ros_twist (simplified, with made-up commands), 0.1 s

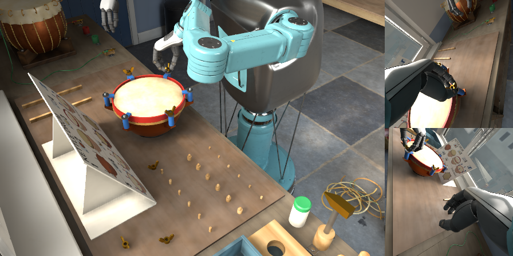R 502 -330 211, 0 0 -100, 62 78 0, 26, tips 15 26 125, 24 67 126, 6 67 125. L 394 -28 171, -1 1 -100, -90 43 1, 8, tips 15 -34 124, 24 -57 126, 6 -58 125. Base. Camera 727 934 790, -30 -68 -67, -91 41 -1

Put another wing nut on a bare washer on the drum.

right_twist: {linear: {x: 0.000, y: 0.000, z: 0.000}, angular: {x: 0.00, y: 0.00, z: 0.00}}
right_gripper: {position: 0.027}
right_thumb: {thumb_x: 0.000, thumb_y: 0.000, thumb_z: 0.000}
right_index: {index_x: 0.000, index_y: 0.000, index_z: 0.000}
right_middle: {middle_x: 0.000, middle_y: 0.000, middle_z: 0.000}
left_twist: {linear: {x: -0.004, y: -0.004, z: 0.003}, angular: {x: 0.02, y: 0.05, z: -1.23}}
left_gripper: {position: 0.000}
left_thumb: {thumb_x: 0.000, thumb_y: 0.000, thumb_z: 0.000}
left_index: {index_x: 0.000, index_y: 0.000, index_z: 0.000}
left_middle: {middle_x: 0.000, middle_y: 0.000, middle_z: 0.000}
cmd_vel: {linear: {x: 0.000, y: 0.000}, angular: {z: 0.00}}
